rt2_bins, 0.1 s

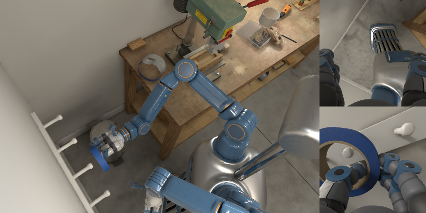R 610 30 351, 70 71 7, 67 -62 -42, 7, tips 0 -15 115, 16 15 117, -16 15 118. L 357 169 389, 0 0 -100, 0 -100 0, 115, tips 0 72 116, 15 -71 117, -15 -71 117. Camera 422 357 1433, -3 -47 -88, -98 -15 11

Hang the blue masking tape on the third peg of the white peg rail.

0 134 136 124 130 126 127 255 128 128 128 127 128 128 128 128 128 128 128 128 128 128 128 0 128 128 128 128 128 128 128 128 128
